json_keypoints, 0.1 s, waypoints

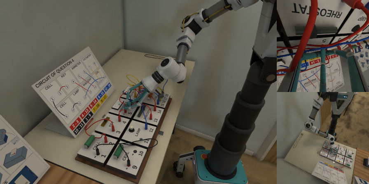R 592 38 75, 70 28 -66, 32 70 64, 12, tips 0 0 196, 11 10 197, 19 -10 178. Base. Camera 444 753 711, 9 -79 -60, -99 -12 0
{"arm": {"points": [508.2, 4.0, 153.8, 587.0, 26.9, 64.7, 597.1, 49.1, 85.0], "thumb": [0.0, 0.4, 195.8], "index": [11.2, 10.3, 196.6], "middle": [18.5, -10.3, 178.4]}, "base": [0.0, 0.0, 0.000]}

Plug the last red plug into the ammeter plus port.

{"arm": {"points": [508.1, 3.3, 145.4, 587.0, 31.2, 58.8, 593.5, 45.1, 71.6], "thumb": [0.0, -1.8, 200.1], "index": [3.4, 1.4, 193.0], "middle": [17.7, -10.7, 178.3]}}
